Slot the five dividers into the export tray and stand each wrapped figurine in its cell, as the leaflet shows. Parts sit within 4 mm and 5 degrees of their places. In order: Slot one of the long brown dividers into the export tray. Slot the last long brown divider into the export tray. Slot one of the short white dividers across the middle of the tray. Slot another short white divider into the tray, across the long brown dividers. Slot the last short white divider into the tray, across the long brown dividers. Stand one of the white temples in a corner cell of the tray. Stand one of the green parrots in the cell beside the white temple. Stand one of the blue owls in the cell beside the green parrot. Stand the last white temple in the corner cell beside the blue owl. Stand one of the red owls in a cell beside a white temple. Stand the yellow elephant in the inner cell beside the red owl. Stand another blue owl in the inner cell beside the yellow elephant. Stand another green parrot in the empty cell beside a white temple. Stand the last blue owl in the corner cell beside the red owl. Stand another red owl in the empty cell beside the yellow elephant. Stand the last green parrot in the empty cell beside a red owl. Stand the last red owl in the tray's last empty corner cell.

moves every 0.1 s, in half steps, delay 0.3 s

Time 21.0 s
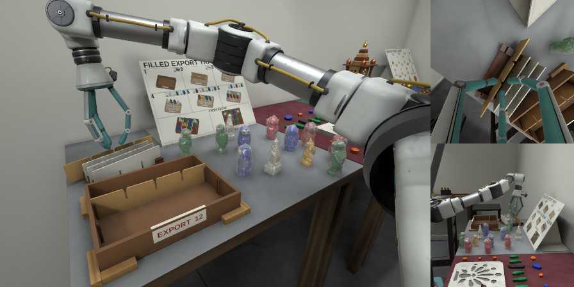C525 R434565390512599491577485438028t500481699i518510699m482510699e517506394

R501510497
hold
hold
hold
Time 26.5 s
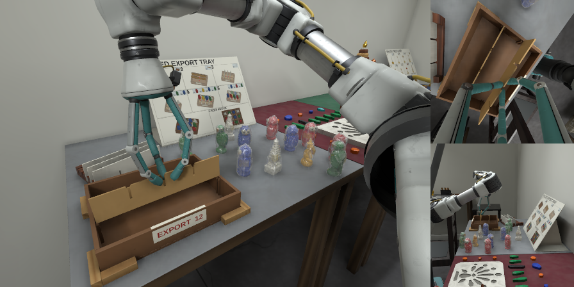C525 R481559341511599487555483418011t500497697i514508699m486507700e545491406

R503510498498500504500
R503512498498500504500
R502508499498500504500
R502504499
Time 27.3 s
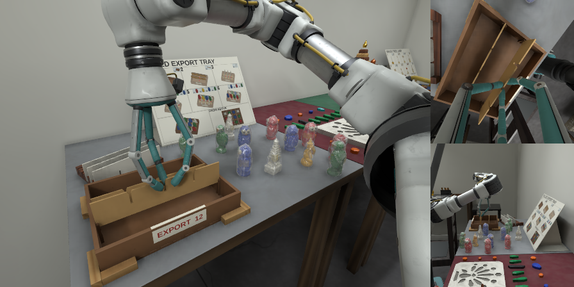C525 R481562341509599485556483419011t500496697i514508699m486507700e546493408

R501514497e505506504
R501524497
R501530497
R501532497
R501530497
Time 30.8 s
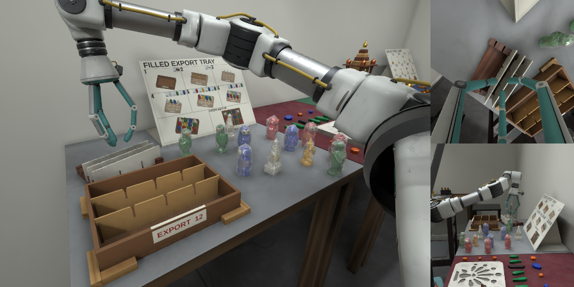C525 R440560386512599490576484437027t500480700i518510700m483510700e523503397

hold
hold
hold
R501506494
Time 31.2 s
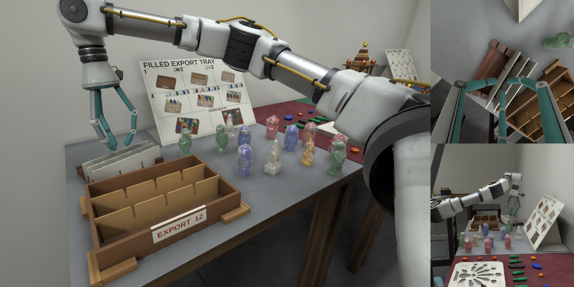C525 R439563386511599491577485437027t500480700i518510700m483510700e523504398

R500514493
R499524491
R499530491
R500526493
R501520494
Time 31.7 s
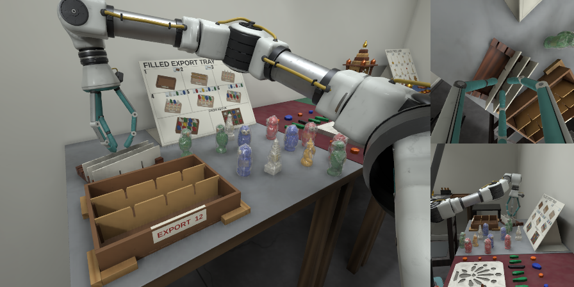C525 R439565386511599491577485437027t500480700i518510700m483510700e523505398

R501510497
hold
hold
hold
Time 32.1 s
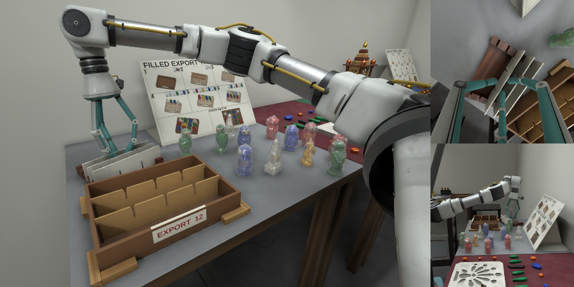C525 R439569385511599491577485437027t500480700i518510700m483510700e523507399

Rt500504501i496498500m504497500
Rt500510498
Rt500511497m503498500
Rt500511497
Rt500509498
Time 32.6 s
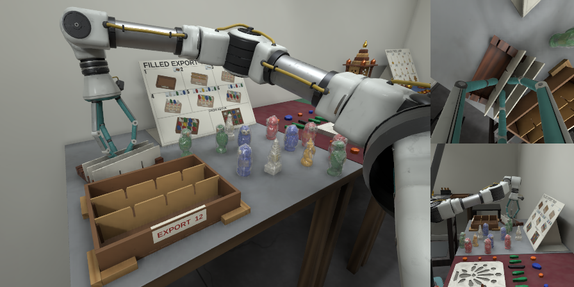C525 R439570385511599491577485437022t500483700i515509700m485509700e523508399

Rt500508498
Rt500509497
Ri499498499m500498499
Ri499496499m500496498
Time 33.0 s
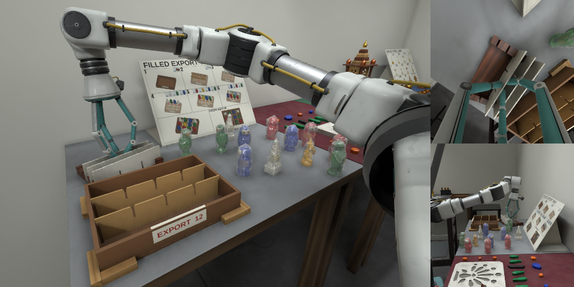C525 R439570385511599491577485437012t500496697i514509700m487509700e523508399

Ri499494499m501494498
Ri499493499m501493498
Ri498492499m501492499
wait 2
R501482497
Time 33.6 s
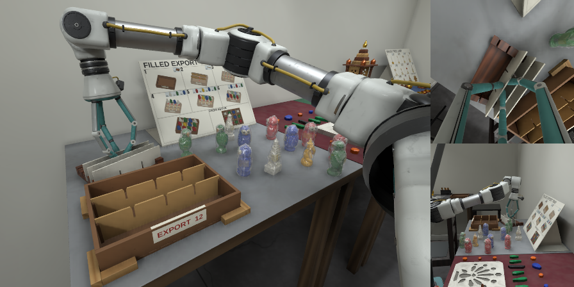C525 R439570385511599491577485437011t500497696i514509700m486509699e523508399

R501464497
R501436497e490472480
R504420495e492462476
R512420485500502500500
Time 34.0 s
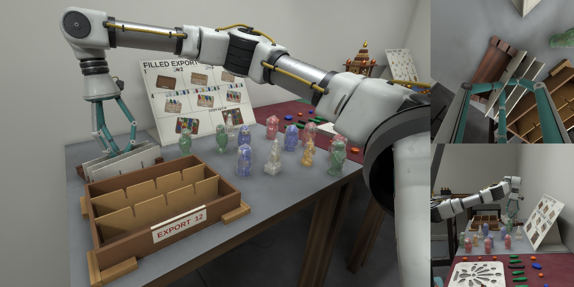C525 R439568385511599491577485437010t500497697i513508700m486508699e523507399

R526434474500512500500
R544456457501542497500
R562474441501574497500e555472532
R572486430501600497500e577468542
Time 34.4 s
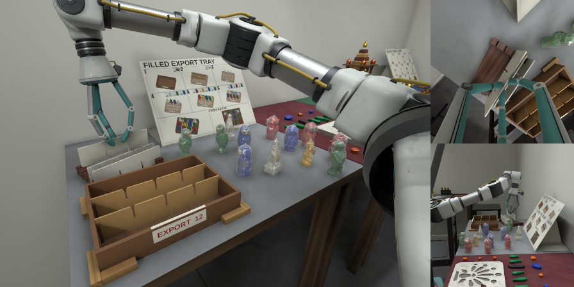C525 R440557384511599490576486437010t500497697i513508700m486508699e523500397

R575494428498614497500e584464540
R575498428498620497500e584462533
R572498427495624496500e584460526
R572496427495626496500e586454517
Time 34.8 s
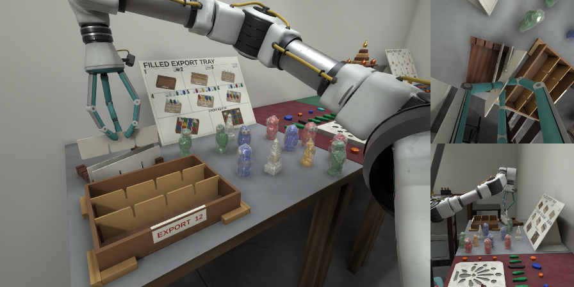C525 R449552375507599488544486411010t500497697i513508700m486508699e535494403

R574498426495626496500e586452510
R574498426496624498500e583448501
R576500425496618498500
R571504428494594499500e558474502
